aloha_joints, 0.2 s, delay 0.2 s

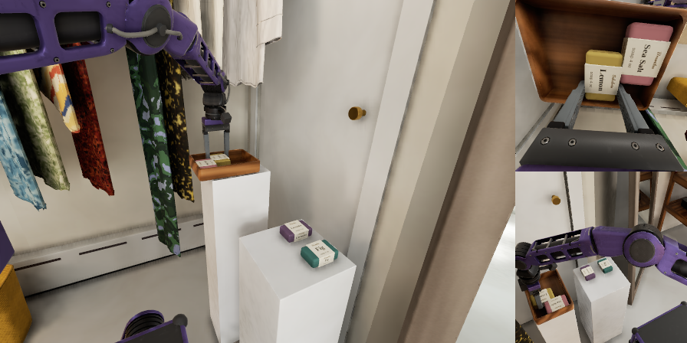R joints -35 69 27 47 -26 65 -34, 500 500 815, 2 6 -100, -100 0 -2, 54. Torso joints 77. Camera 280 -227 1070, 43 82 -38, 89 -45 3
[-0.619, 1.211, 0.473, 0.813, -0.460, 1.142, -0.594, 0.68, 0.077]

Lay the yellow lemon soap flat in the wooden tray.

[-0.619, 1.214, 0.474, 0.813, -0.459, 1.141, -0.593, 0.87, 0.077]
